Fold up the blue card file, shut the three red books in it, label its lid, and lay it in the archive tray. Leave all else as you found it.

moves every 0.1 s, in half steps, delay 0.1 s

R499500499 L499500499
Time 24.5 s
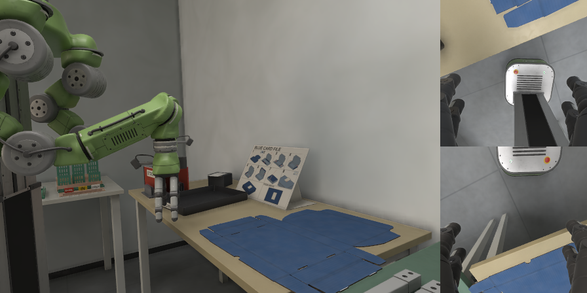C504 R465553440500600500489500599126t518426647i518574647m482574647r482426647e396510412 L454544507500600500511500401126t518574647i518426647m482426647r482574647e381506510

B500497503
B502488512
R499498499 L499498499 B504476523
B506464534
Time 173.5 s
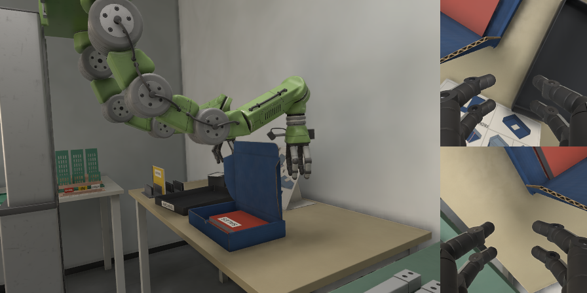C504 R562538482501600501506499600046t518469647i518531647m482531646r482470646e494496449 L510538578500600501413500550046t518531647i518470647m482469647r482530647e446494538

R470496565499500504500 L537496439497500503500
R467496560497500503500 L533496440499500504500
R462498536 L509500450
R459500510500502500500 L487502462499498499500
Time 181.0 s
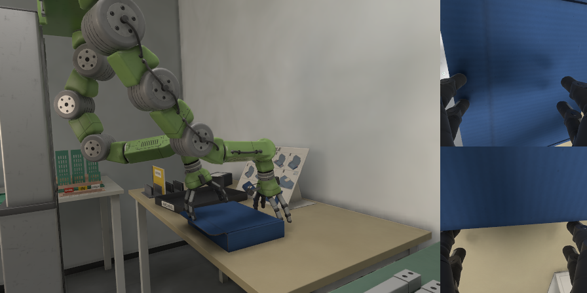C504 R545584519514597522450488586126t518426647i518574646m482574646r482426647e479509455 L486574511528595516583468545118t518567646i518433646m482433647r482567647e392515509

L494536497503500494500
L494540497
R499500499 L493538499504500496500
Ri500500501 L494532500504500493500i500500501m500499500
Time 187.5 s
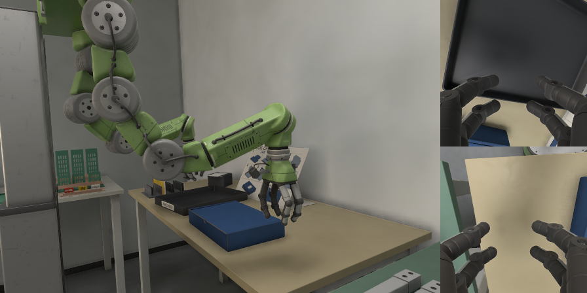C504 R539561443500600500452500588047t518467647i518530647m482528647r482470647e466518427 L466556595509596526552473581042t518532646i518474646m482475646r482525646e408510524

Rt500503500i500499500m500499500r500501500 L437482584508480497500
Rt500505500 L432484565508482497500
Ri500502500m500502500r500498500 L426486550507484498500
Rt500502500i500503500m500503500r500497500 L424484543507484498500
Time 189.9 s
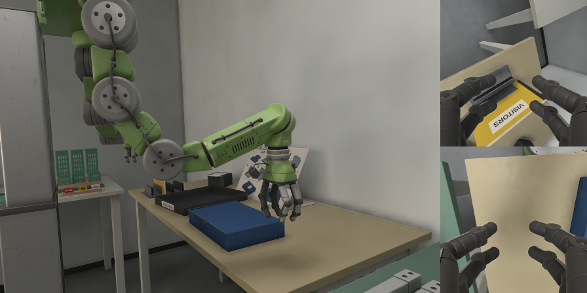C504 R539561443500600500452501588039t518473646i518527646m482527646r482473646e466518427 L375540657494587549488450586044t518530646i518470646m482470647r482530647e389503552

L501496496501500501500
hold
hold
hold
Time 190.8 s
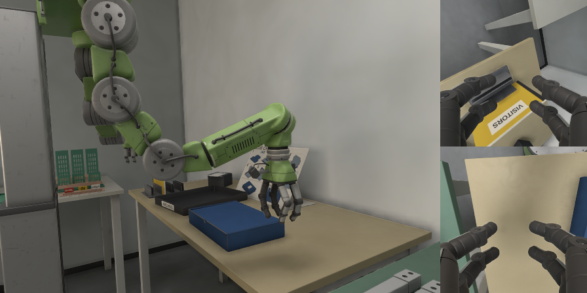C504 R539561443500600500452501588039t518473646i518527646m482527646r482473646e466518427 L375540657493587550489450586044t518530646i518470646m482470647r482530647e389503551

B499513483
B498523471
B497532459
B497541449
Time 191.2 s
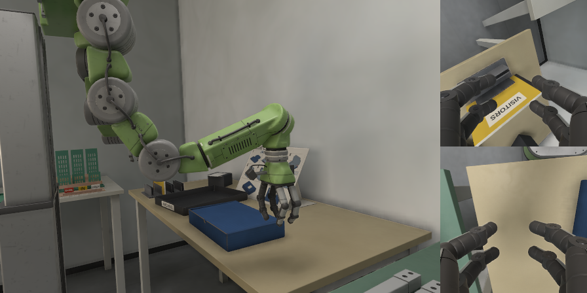C504 R535561439500600500458500591039t518473646i518527646m482527646r482473646e458518429 L385539663496586550494449586044t518530646i518470646m482470647r482530647e392503559

B497547441
B498552435
B498555430
B498557427
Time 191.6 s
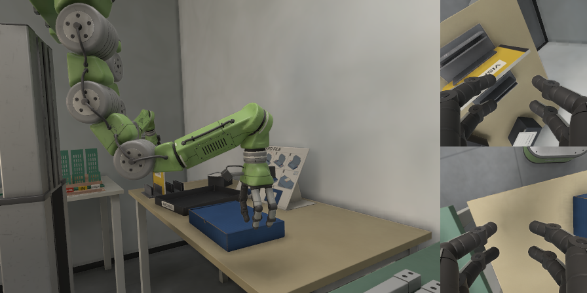C504 R518561434500600500475500597039t518473646i518527646m482527646r482473646e442518438 L412540682506587550510450586044t518530646i518470646m482470647r482530647e401503578

B498558426
B498557427
B498554431
B498549437
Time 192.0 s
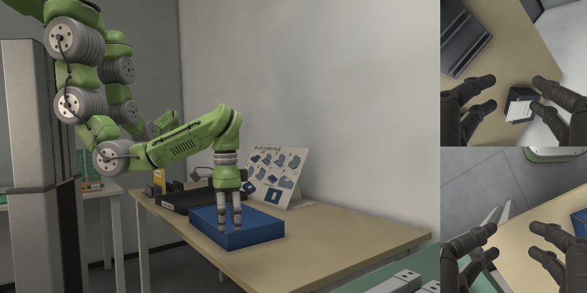C504 R499561431500600499497501600039t518473646i518527646m482527646r482473646e425518451 L451540696516587547529450582044t518530646i518470646m482470647r482530647e417503597

B498543444
B498537453
B498528464
B498519475
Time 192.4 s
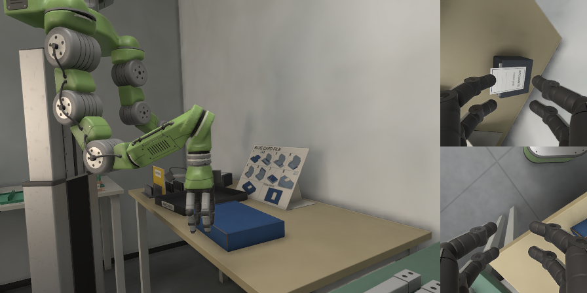C504 R485561431500600499513501599039t518473646i518527646m482527646r482473646e416518462 L479540700524587544542450576044t518530646i518470646m482470647r482530647e429503607

B499509487
hold
hold
hold
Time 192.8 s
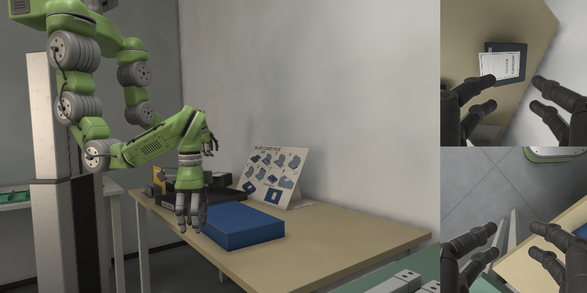C504 R482561431500600499517501599039t518473646i518527646m482527646r482473646e415518463 L485540700525587543544450575044t518530646i518470646m482470647r482530647e431503608

hold
hold
hold
hold
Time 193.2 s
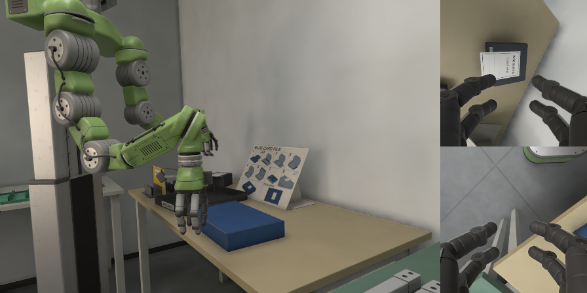C504 R482561431500600499517501599039t518473646i518527646m482527646r482473646e415518463 L485540700525587543544450574044t518530646i518470646m482470647r482530647e431503609

hold
hold
L500528497
L503562497
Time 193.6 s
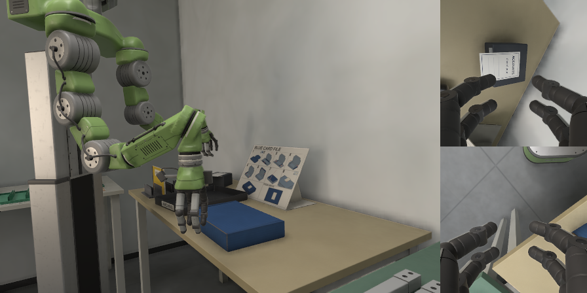C504 R482561431500600499517500599039t518473646i518527646m482527646r482473646e415518463 L485540700525586544544450574044t518530646i518470646m482470647r482530647e431504608

L504578499
L504576499500502500500
L504574499
L503566497
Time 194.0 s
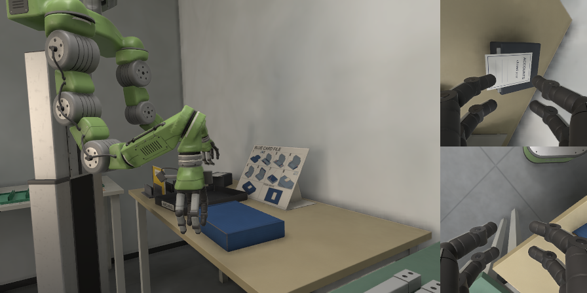C504 R482561431500600499517501599039t518473646i518527646m482527646r482473646e415518463 L487557700525587543545451574044t518530646i518470646m482470647r482530647e431507608

L500540497501500499500
L497510497
L497498497
hold
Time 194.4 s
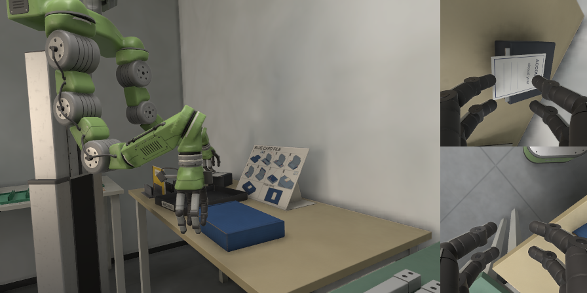C504 R482561431500600499517501599039t518473646i518527646m482527646r482473646e415518463 L487565700526587543545450574044t518530646i518470646m482470647r482530647e431508607

hold
hold
L497498500
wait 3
L493520499t500496500i500505500m500505500r500495500
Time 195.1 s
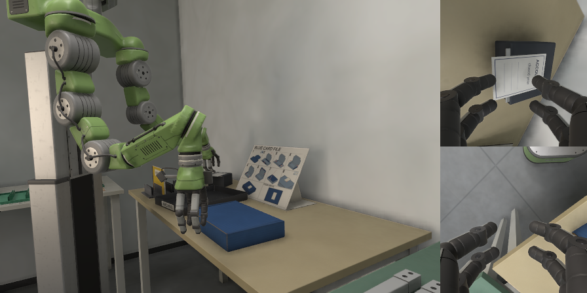C504 R482561431500600499517501599039t518473646i518527646m482527646r482473646e415518463 L487565700526587543545450574044t518530646i518470646m482470647r482530647e431508607

L490542499
L493548499499502499500t500496500m500505500r500495500
L497540497t500496500i500505500m500505500r500495500
L501522504501500499500t500496500i500505500m500505500r500495500
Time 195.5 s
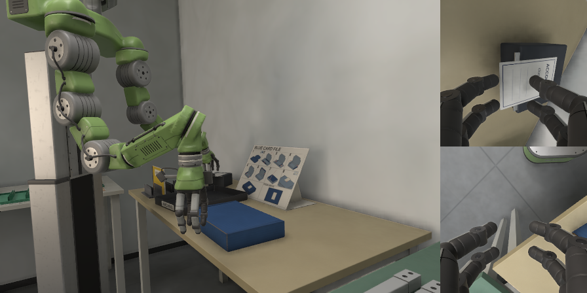C504 R482561431500600499517501599039t518473646i518527646m482527646r482473646e415518463 L486573700526587542545450574035t518526646i518475646m482475647r482525647e430509608

L504506507t500496500m500505500r500495500
L506494508t500496500i500504500m500505500r500495500
L504492507t500496500i500504500m500505500r500495500
L501492504t500496500i500504500m500505500r500495500
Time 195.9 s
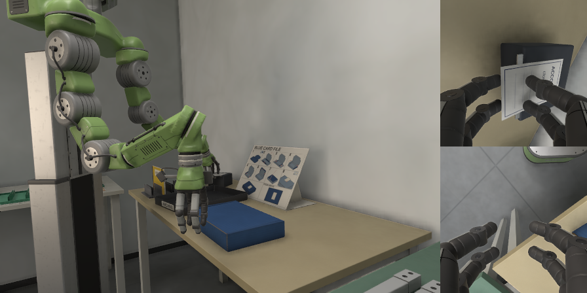C504 R482561431500600499517501599039t518473646i518527646m482527646r482473646e415518463 L487575702526586543545450574025t518521646i518480646m482481647r482519647e432508610

L500492503t500496500i500504500m500505500r500495500
L497490500t500496500i500504500m500505500r500495500
L497490497t500496500i500504500m500505500r500494500
L497492497t500496500i500504500m500505500r500494500
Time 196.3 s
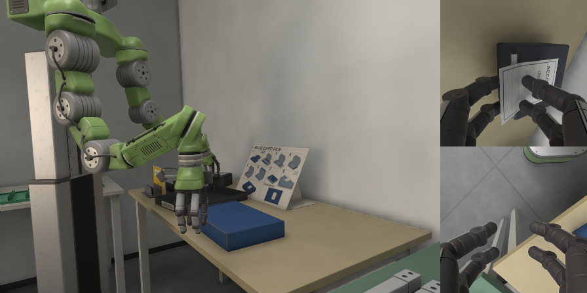C504 R482561431500600499517501599039t518473646i518527646m482527646r482473646e415518463 L488574702526586543545450574016t518516646i518484646m482486647r482514647e432508610

L497492497t500496500i500504500m500505500r500494500
Lt500496500i500505500m500505500r500494500
L497496497t500496500i500505500m500505500r500495500
L497496497t500496500i500505500m500505499
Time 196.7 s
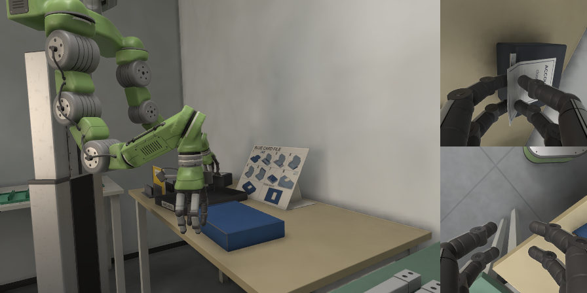C504 R482561431500600499517501599039t518473646i518527646m482527646r482473646e415518463 L488573702526586543545450574006t518511646i518489646m482491647r482508647e431508610

L497496497t500496500i500505500m500504499r500499499
L497496497t500496500i500505500m500502499
L499492499t500499500i500502499m500504499r500495498
L499474501t500497498i500506497m500509496r500489496
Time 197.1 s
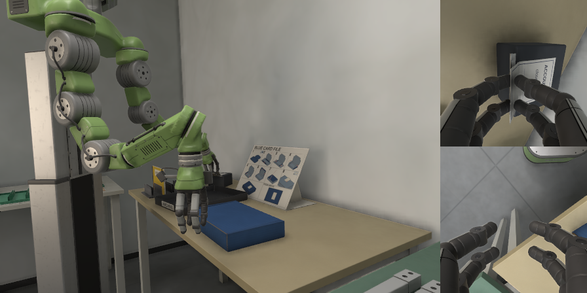C504 R482561431500600499517501599039t518473646i518527646m482527646r482473646e415518463 L488572702526586543545450574000t518507647i518493647m482493647r482508647e431508609

L501456504t500493496i500511494m500513494r500484493
L503442506t500492496i500512494m500515493r500484493
L503438506m500514493
L502434507
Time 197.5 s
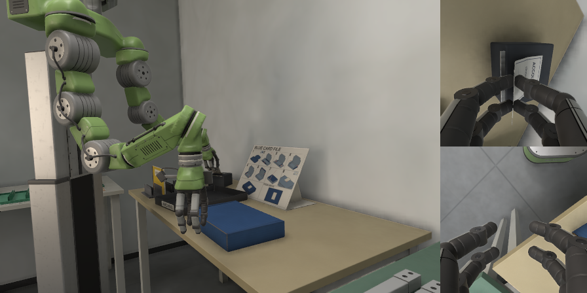C504 R482561431500600499517501599039t518473646i518527646m482527646r482473646e415518463 L488563703526586543545450574000t518507646i518495646m482494647r482506647e432506610

L503432506i500510495
L506430497
L510432481500502500500
L516452446500506500500
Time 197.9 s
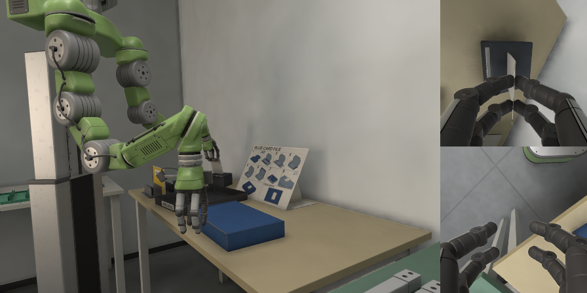C504 R482561431500600499517501599039t518473646i518527646m482527646r482473646e415518463 L490548704527586543545449574000t518507646i518495646m482494647r482506647e433503611

L523474413500508500500
L528488396499508501500
L531490394499508501500
L530492395499510499500
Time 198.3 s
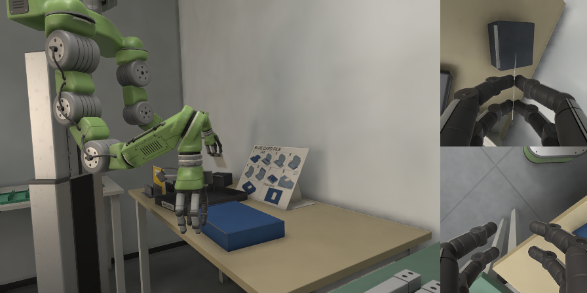C504 R482561431500600499517501599039t518473646i518527646m482527646r482473646e415518463 L495543685528586541549450571000t518507646i518495646m482494647r482506647e431507599

L530492395499510499500
L530492395500510500500
L530490395500510500500
L530490395497510500500
